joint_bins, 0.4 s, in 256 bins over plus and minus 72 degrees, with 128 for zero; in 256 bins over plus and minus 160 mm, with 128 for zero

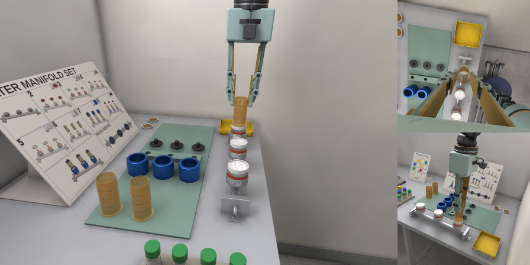R joints 40 32 115 0 32 50, 549 -430 188, 0 0 -100, -100 -1 0, 41. Torso joints 147. Camera 582 267 389, 13 -90 -43, -99 -15 2

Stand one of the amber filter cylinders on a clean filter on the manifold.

128 128 128 128 128 128 79 128
